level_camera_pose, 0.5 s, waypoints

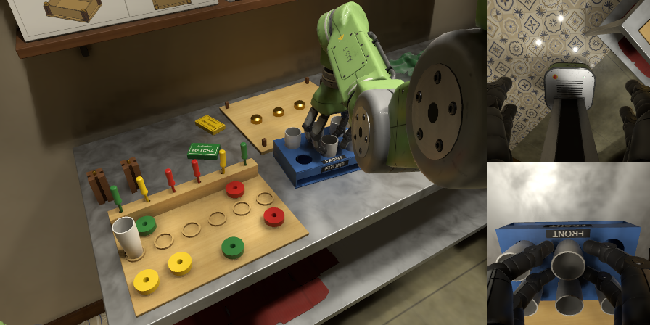R 169 470 633, 0 100 0, -94 0 -33, 33, tips 19 -24 146, 18 24 146, -18 24 146, -18 -25 146. L -199 335 69, 0 100 0, 39 0 92, 126, tips 18 74 147, 18 -74 147, -18 -74 147, -18 74 147. Base. Camera 554, -4 63 77, 100 6 0
R542617408500600500406500467033t500500500i500500500m500500500r500500500 L450584267500600500539500592126t500500500i500500500m500500500r500500500 B500500500

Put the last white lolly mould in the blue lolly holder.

R539609406500600500406500467033r500499500
